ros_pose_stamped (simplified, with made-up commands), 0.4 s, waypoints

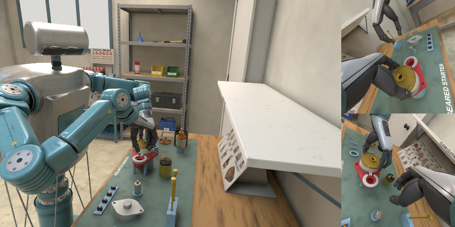R 499 -128 973, 0 1 -100, 71 70 0, 27, tips 15 26 124, 23 68 126, 7 68 125. L 464 26 924, -5 -6 -100, -64 77 -2, 78, tips 15 -2 125, 23 -98 127, 7 -93 125. Base. Camera 689 -817 1327, -13 95 -30, 99 15 4
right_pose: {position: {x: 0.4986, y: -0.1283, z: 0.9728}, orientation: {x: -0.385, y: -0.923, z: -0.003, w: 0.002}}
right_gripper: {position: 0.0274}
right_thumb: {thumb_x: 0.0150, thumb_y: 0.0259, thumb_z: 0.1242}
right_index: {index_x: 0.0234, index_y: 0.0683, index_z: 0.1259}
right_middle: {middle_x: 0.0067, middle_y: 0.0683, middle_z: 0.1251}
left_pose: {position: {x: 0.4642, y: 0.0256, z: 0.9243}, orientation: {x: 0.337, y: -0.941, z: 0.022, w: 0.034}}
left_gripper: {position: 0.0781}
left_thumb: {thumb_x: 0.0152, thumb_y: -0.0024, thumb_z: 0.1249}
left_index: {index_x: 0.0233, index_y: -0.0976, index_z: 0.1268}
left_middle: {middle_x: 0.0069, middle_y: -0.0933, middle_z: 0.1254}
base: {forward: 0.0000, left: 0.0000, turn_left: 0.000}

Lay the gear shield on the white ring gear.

right_pose: {position: {x: 0.4985, y: -0.1279, z: 0.9729}, orientation: {x: -0.385, y: -0.923, z: -0.003, w: 0.002}}
right_gripper: {position: 0.0278}
right_thumb: {thumb_x: 0.0151, thumb_y: 0.0260, thumb_z: 0.1242}
right_index: {index_x: 0.0234, index_y: 0.0693, index_z: 0.1258}
right_middle: {middle_x: 0.0066, middle_y: 0.0683, middle_z: 0.1250}
left_pose: {position: {x: 0.4644, y: 0.0259, z: 0.9194}, orientation: {x: 0.337, y: -0.941, z: 0.022, w: 0.034}}
left_thumb: {thumb_x: 0.0154, thumb_y: -0.0014, thumb_z: 0.1249}
left_index: {index_x: 0.0234, index_y: -0.0976, index_z: 0.1270}
left_middle: {middle_x: 0.0071, middle_y: -0.0932, middle_z: 0.1253}
base: {forward: -0.0002, left: 0.0002, turn_left: 0.000}
